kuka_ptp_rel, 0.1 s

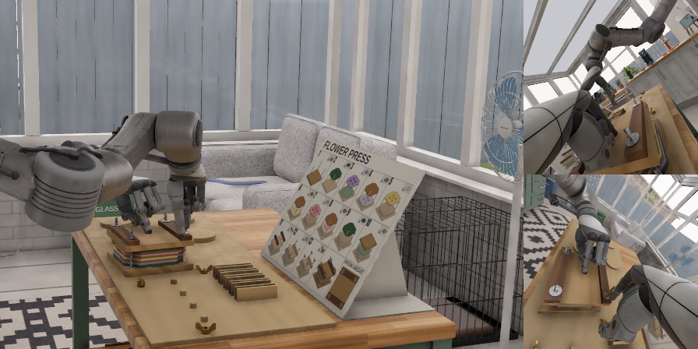R joints 60 41 -55 98 73 -62 -2, 686 -80 112, 1 0 -100, 43 90 0, 27, tips 14 21 134, 15 82 135, 7 47 80, -11 44 71. L joints 34 43 -42 108 81 -29 -26, 637 24 82, 23 -53 -81, -32 75 -58, 0, tips 23 -48 87, 18 -54 135, 6 -47 81, -10 -43 72. Torso joints 738. Base. Camera 274 -1629 526, 34 92 -19, 94 -34 3

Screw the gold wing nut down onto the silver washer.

R: PTP_REL {A1 0.14, A2 -0.62, A3 -0.28, A4 0.17, A5 -0.67, A6 -0.07, A7 0.87}
R: GRIP(25.1)
L: PTP_REL {A1 0.01, A2 0.00, A3 0.00, A4 -0.03, A5 0.05, A6 0.00, A7 -0.04}
